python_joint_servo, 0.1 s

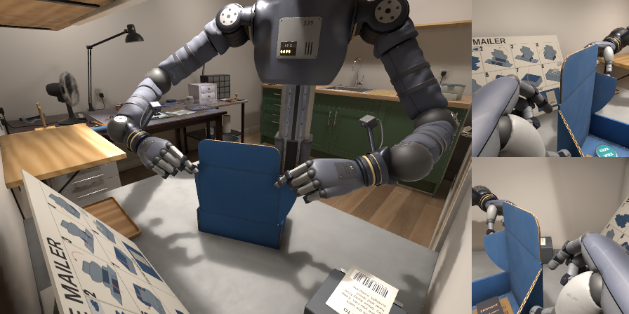R joints 26 53 -46 82 139 -55 -56, 476 -194 187, -24 71 -66, 69 61 39, 34, tips 15 13 125, 15 81 125, 6 43 74, -10 40 66, -21 39 60. L joints 17 32 -32 92 102 -50 -31, 471 46 186, -23 -71 -66, -71 59 -39, 34, tips 15 -13 124, 15 -80 125, 6 -43 74, -10 -40 66, -22 -39 59. Torso joints 843. Base. Camera 932 78 440, -87 -30 -39, -32 95 0
right.servo_j([0.461, 0.927, -0.798, 1.429, 2.421, -0.961, -0.983])
right.gripper.move(0.034)
right.move_thumb(0.015, 0.013, 0.125)
right.move_index(0.015, 0.081, 0.125)
right.move_middle(0.006, 0.043, 0.074)
right.move_ring(-0.010, 0.040, 0.066)
right.move_little(-0.021, 0.039, 0.060)
left.servo_j([0.302, 0.551, -0.558, 1.613, 1.774, -0.868, -0.537])
left.gripper.move(0.034)
left.move_thumb(0.015, -0.013, 0.124)
left.move_index(0.015, -0.080, 0.125)
left.move_middle(0.006, -0.043, 0.074)
left.move_ring(-0.010, -0.040, 0.066)
left.move_little(-0.022, -0.039, 0.059)
torso.move(0.843)
base.move(0.000, 0.000, 0.000)

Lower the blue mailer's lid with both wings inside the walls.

right.servo_j([0.439, 0.910, -0.805, 1.483, 2.394, -0.900, -0.969])
right.gripper.move(0.033)
right.move_ring(-0.010, 0.040, 0.067)
left.servo_j([0.294, 0.517, -0.587, 1.632, 1.727, -0.826, -0.517])
left.move_ring(-0.011, -0.040, 0.066)
left.move_little(-0.021, -0.039, 0.059)
